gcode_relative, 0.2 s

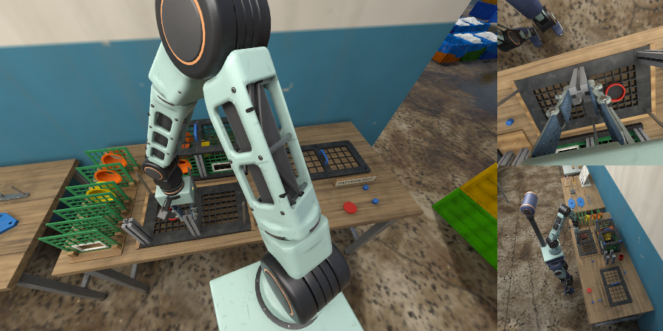R 356 205 177, 0 1 -100, 18 98 1, 31. Base. Head -20 50. Camera -8 109 818, 60 -22 -77, -34 -94 0

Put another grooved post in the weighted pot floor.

G91 G1 X0.2 Y0.4 Z-0.4 A0.0 B0.0 C0.0 S49.5
